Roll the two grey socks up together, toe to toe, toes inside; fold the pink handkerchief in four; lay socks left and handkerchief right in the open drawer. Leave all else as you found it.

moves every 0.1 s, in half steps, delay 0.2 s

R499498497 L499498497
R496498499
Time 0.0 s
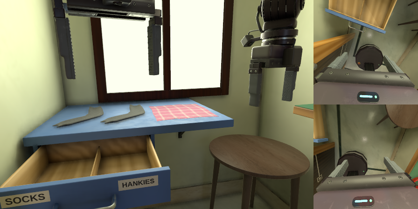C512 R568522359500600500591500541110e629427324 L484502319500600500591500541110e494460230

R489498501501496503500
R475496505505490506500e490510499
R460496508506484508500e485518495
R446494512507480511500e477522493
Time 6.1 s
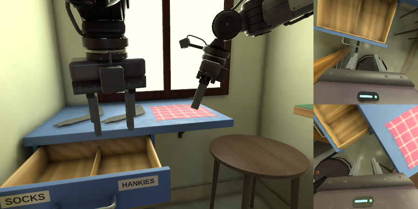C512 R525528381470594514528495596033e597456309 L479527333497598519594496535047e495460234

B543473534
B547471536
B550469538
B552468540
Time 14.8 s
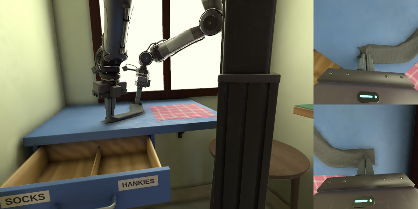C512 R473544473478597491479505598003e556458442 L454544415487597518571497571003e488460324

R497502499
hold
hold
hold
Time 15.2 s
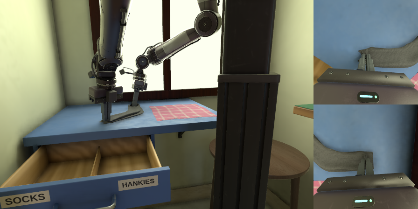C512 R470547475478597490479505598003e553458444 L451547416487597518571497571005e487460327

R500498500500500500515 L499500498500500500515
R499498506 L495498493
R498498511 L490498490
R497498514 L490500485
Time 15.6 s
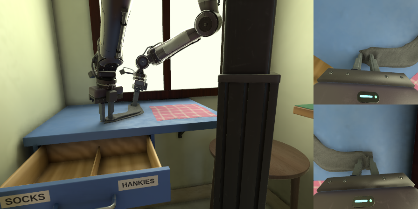C512 R470547475478597490479505598029e553458444 L451547416487597518571497571029e487460327

R496496512 L490498485
R498488508 L493488490
R500474500 L497476495
R499452491500504500500 L498456494
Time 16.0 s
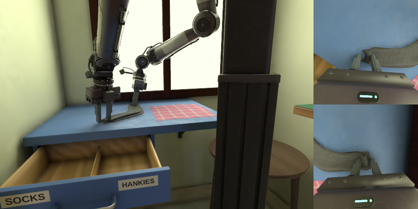C512 R469546478478597490479505598030e551458446 L449547414487597518571497571030e488460326

R495438479502510499500 L495442486
R488450450502522496500 L486448466496502498500
R480472421503534493500 L475462447493504497500
R474486409503542491500 L470472438492506496500
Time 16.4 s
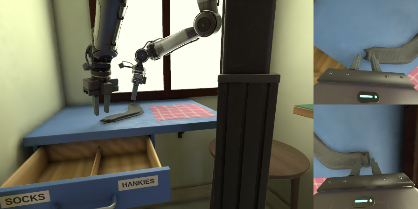C512 R468537476478597492483505598030e552458443 L448538412487597518571497571030e489460322

R473492404505544489500 L467478435492506496500
R475496403505544489500 L469480437492504496500
R476496405503544491503 L469480437492504496500
R476496405504542492500 L470480438492506496500
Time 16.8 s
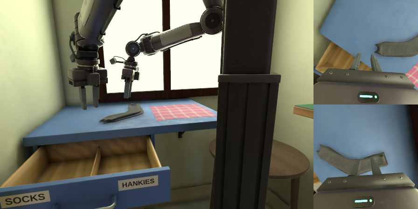C512 R463533458483599500512502599030e556458436 L441531400490599513573498568030e493459317

R476498405504542492509 L470484443493506497500
R476500405504540492500 L472490449496508498500
R475500403503538493513 L474494455496508498500
R475502410503534493500 L477496460497508499500
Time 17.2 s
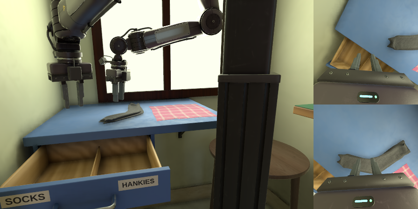C512 R458533437491599507544497590032e551459439 L434527386493599508576500565030e498458317

R478502423503530493500 L480498468500508500500
R486502444501522494500 L487498477500506500500
R493500466501512497500 L494498487500504500500
R499498484500506500500 L499498496
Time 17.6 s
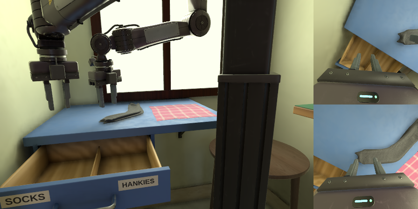C512 R452533418499599511566492575045e537460437 L429526378495600507580500560030e501458319

R502498496498502501503
hold
hold
hold
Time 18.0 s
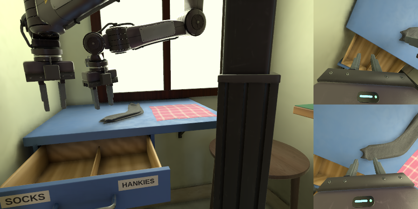C512 R451534413501599511570491571045e534460435 L428526376495600508581499558030e502458320

hold
hold
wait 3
R503502501
hold
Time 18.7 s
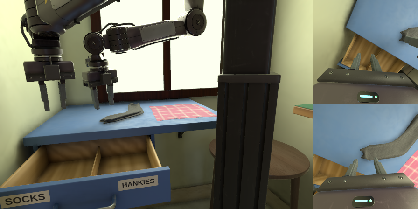C512 R451534413501599511570491571048e534460435 L428526376495600508581499558030e502458320

hold
hold
R498508501
R497520502
R495534506 L501498502
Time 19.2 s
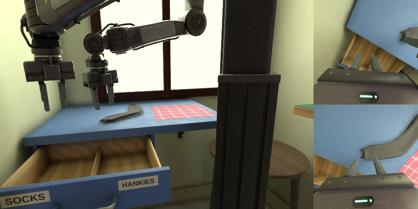C512 R451534413501599511570491571048e534460435 L428526376495600508581499558030e502458320

R493542507
R495542506
R499538503 L503500501
R501530502
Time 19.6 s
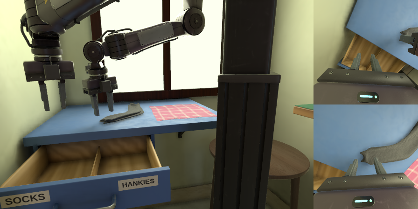C512 R449541414501599511570491571048e531460433 L427526376495600508581499558030e502458320

R502522499
R503512501
hold
R503506501502500499488
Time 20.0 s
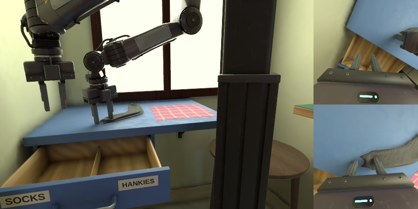C512 R449548415501599511570491571047e529460431 L428526376495600508581499558030e502458320

hold
hold
hold
hold
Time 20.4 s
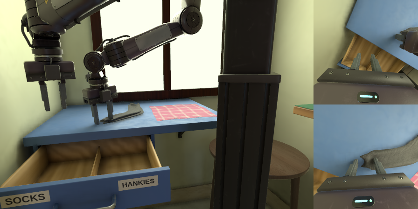C512 R449548415501599511570491571048e529460431 L428526376495600508581500558030e502458320

hold
R509504506500500500488
R514504510
R515504511502500499490
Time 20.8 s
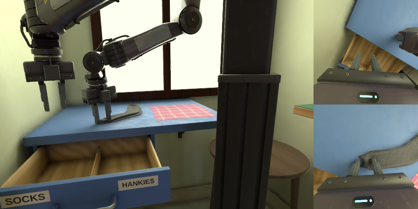C512 R448548414501599511570492571036e529460431 L428526376495600508581499558030e502458320

R513504513502500499490
R512504511500500500493
R516504513500500500493
R514506510
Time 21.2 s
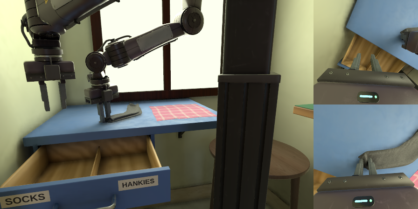C512 R450548416501599511570491571014e530460432 L428526376495600508581499558030e502458320

hold
hold
hold
R510494508495500503500
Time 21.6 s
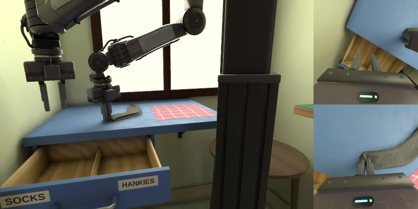C512 R451548417500599511570492571005e532460432 L428526376495600508581499558030e502458320

R514480510488500511500
R519462514476500521500
R524450520467500533500e608490455
R529462531464500537500e597482436
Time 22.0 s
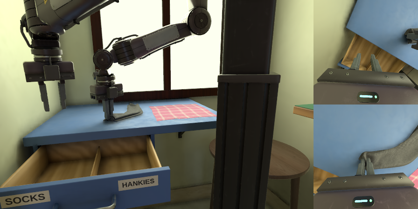C512 R453545419495600504570501571005e538460432 L427527376495600508581499558030e502458320

R531478535464500539500e561478419
R533500533461500539500e521482428
R532520529461500539500
R525526519468500532500
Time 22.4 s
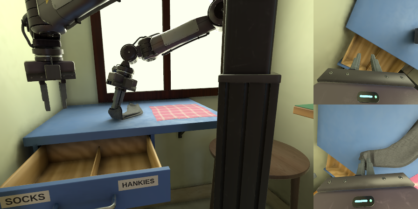C512 R459538425468592478565539566005e557457419 L428526376495600508581500558030e502458320

R516524513478500520518
R510516508488500511500
hold
R502500499
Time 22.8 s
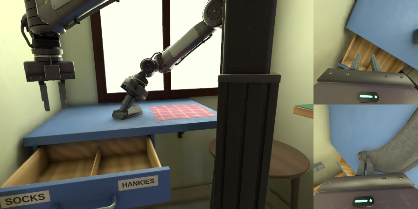C512 R463544429451577460555563555005e554457416 L428526376495600508581499558030e501458320

hold
hold
hold
R505498504505500494500
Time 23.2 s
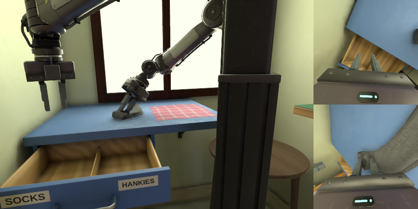C512 R463544429450576459554564554023e554457417 L428526376495600508581499558030e502458320

R510496508514500485503
R513496513526500475500
R517496518537500465500
R519500516542500459500
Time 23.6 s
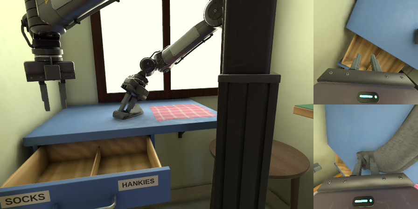C512 R465544431456583465559555559023e555457416 L428526376495600507581500558030e501458320

R519506516544500458500
R525502522538500464500
R530490530531500471506
R512472511521500478500
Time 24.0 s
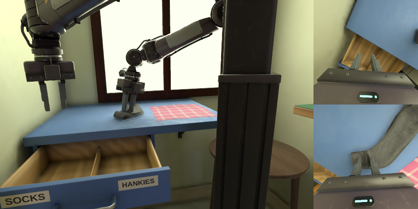C512 R468544434484598494569516571026e560457423 L428526376495600508581499558030e501458320

R485454481513502487508
R461454457510500490500
R449470447512500489500
R455484456510500490500
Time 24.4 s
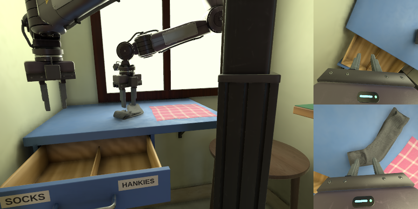C512 R468537434498600508570496571040e557458437 L428526376495600507581500558030e502458320

R471492472507500493500
R487496485
R498496494500500500503
hold
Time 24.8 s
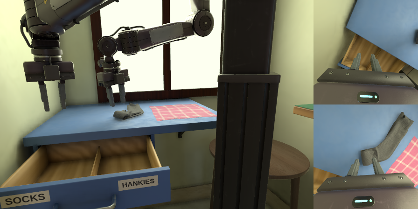C512 R460534426505599515569486570040e543459442 L427527376495600508581499558030e502458320

hold
hold
hold
hold
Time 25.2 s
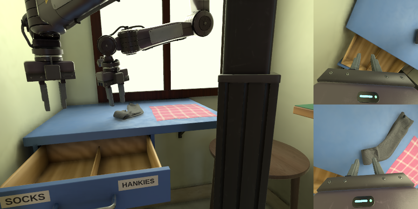C512 R460534426505599515570486570041e542460441 L428526376495600508581500558030e502458320

hold
R504508499500498500500
R508520502
R511534502500496500500
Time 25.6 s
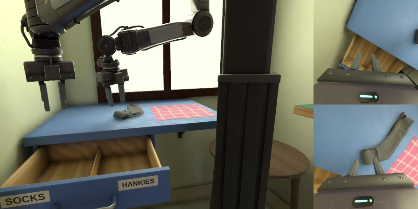C512 R460534426505599515569486571043e542460441 L428526376495600508581499558030e502458320

R511544502500494500500
R508544502
R506538501
R503530501
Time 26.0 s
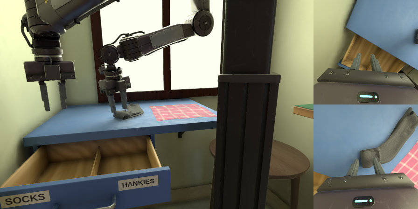C512 R462542426505599515567486573043e542460440 L428526376495600508581499558030e502458320

R502522499
R502512499
R503508501500500500490
hold
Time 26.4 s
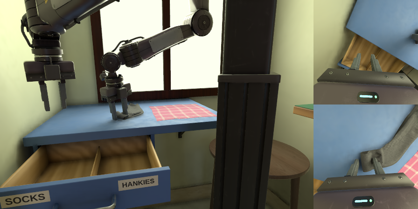C512 R462548426504599515567486573042e541460439 L428526376495600508581499558030e502458320

hold
hold
hold
R504506502501500502497
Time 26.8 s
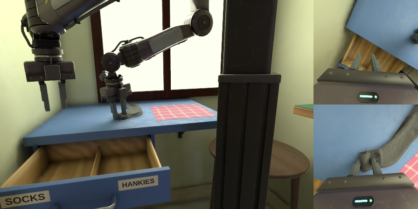C512 R462548426505599515567486573033e540460438 L428526376495600508581499558030e501458320

hold
R503506501498500501500
R503506501498500501490
R505506504
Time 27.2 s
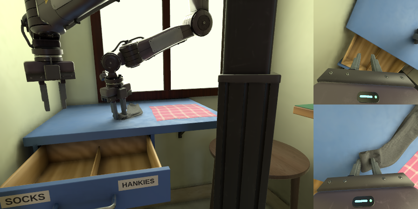C512 R462548426505599516567485573030e540460439 L428526376495600508581499558030e501458320

R509508506498500501490
R511508509
R511508509500500500494
R515508511500500500494
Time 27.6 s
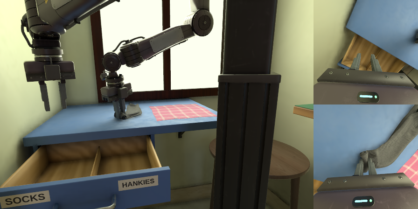C512 R463547427505599515567486573013e541460439 L428526376495600508581499558030e501458320

R514510510
R513510508
hold
hold
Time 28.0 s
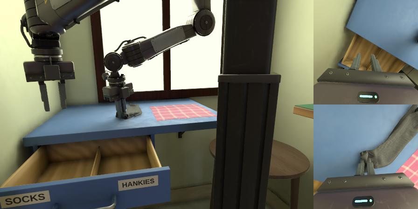C512 R464547428504599515567486573007e543460439 L428526376495600508581499558030e501458320

hold
R510500508495498503500
R514488510488494508500
R516470513481488515500
R517452518475482520500
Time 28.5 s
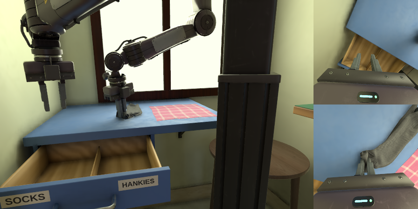C512 R464547429503599513567488573007e545460439 L427526376495600508581499558030e501458320

R521452524473470521500e564488434
R523464530472460519500e528490418
R522482536471454515500
R524500535472454512500
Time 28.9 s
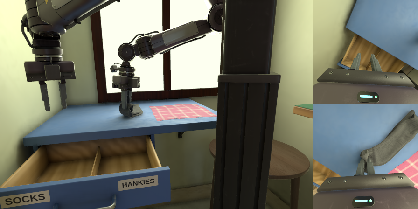C512 R468539433489599495555510583007e560458430 L428526376495600508581500558030e502458320

R520518530472458509500
R515530526473466506500
R511528519479478505500
R506520513486488505520
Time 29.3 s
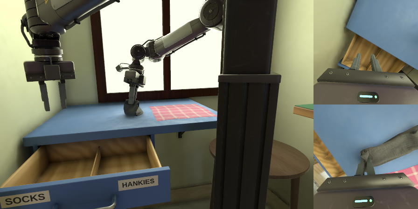C512 R472538440485594470524533591007e549458416 L427526376495600508581499558030e501458320

R505510507494494502500
hold
hold
hold
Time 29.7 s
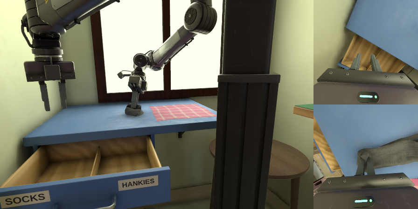C512 R473543443487590457512544589007e538459420 L428526376495600507581500558030e502458320

hold
R501500502502500499500
R503498508511500498500
R505494518522500497500
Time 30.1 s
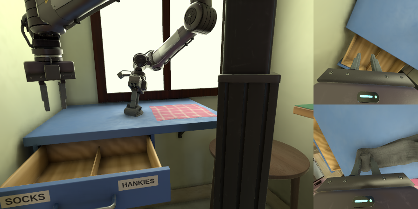C512 R473543443487590458512544589027e538459420 L428526376495600508581500558030e502458320

R505492528538500496500
R505490535547500494500
R506484530547500494500
R505478521543502495505
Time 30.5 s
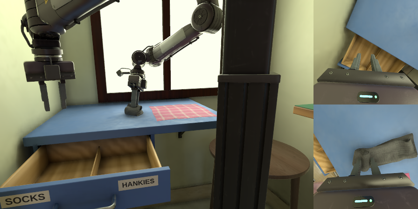C512 R474542447490596473513528595027e548459423 L428526376495600508581499558030e502458320

R499464496533512495500
R492454471521524495514
R489464452517536496500
R489484445517544496508
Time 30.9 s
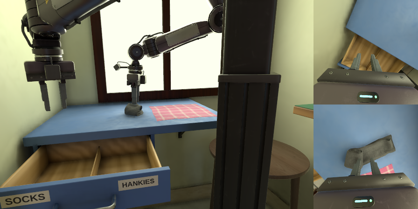C512 R474537451494600504517497598027e562456440 L428526376495600507581500558030e502458320

R494494456514536495500
R497498471509522496500
R500500486504510499500
hold
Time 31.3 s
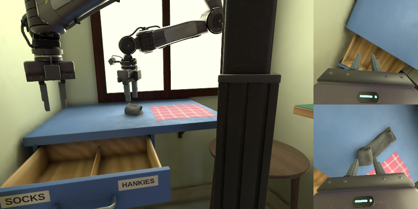C512 R472532441501599517543484589045e558456449 L428526376495600508581499558030e502458320

hold
hold
hold
hold
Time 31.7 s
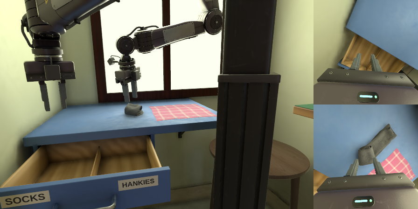C512 R472532439502598519547482586045e556456450 L428526376495600508581500558030e502458320

R499498498
R499498498
hold
hold
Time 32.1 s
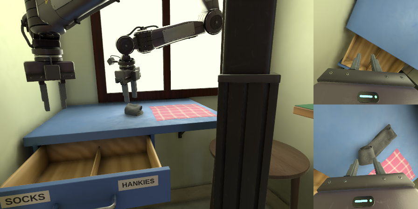C512 R471532439502598519547482586045e556456450 L428526376495600508581500558030e502458320

R501510497500504500500
R501522494500510500500
R501538494500512500500
R501548494500514500500
R501548494500510500500
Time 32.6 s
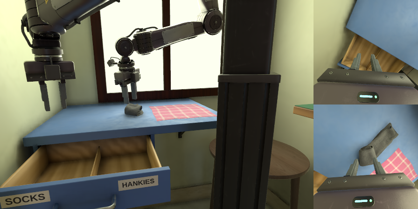C512 R471535439503598519550482585045e555457449 L428526376495600508581500558030e502458320

R502542496
R502532499
R502524499
R502512499
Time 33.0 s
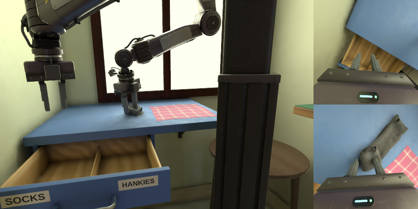C512 R471545438504598519556482581045e551458447 L428526376495600508581499558030e502458320

hold
R504508499498500501489
hold
hold
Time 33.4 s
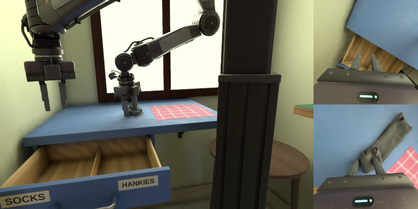C512 R471547438504598519556482581045e550458446 L428526376495600508581500558030e502458320

hold
hold
hold
R504508499498500501490
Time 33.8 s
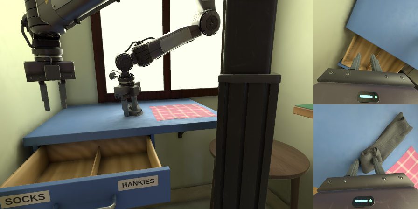C512 R471547438504598519556482581037e550458446 L428526376495600508581500558030e501458320

R507506503498500501490
R509508506497500499490
R511510509497500499490
R512508511498500501490
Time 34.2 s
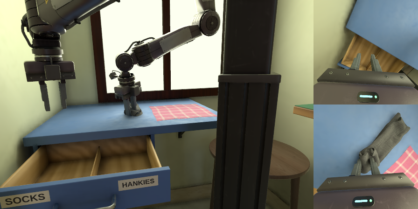C512 R471547439504598519556482581025e550458447 L428526376495600508581500558030e501458320

R515510514500500500490
R512510511497500499492
R510510508497500499494
hold
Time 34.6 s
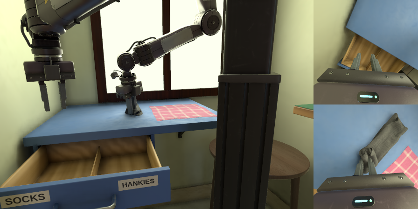C512 R473547440504598519556482581013e552458447 L428526376495600508581499558030e501458320

hold
R511504505495498503500
R513492508490494510500
R513474515482488517500
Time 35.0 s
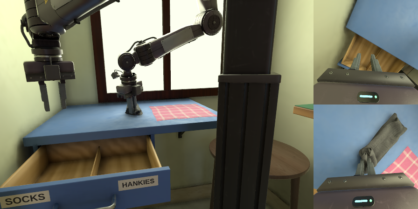C512 R473547441504598518556483581008e553458447 L428526376495600508581499558030e501458320

R510458522476480521500
R506454530473468521500
R502460535476458514500e496504430
R496474537477452509500e449516447
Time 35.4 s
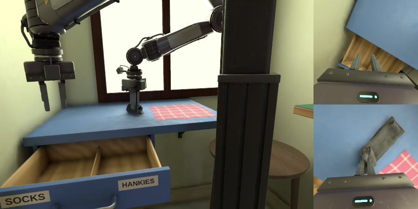C512 R474541444491599505550499587008e564456440 L428526376495600507581499558030e502458320

R492486537477448506500
R490500538478448503500
R490510538478450500500
R491520533478458500500
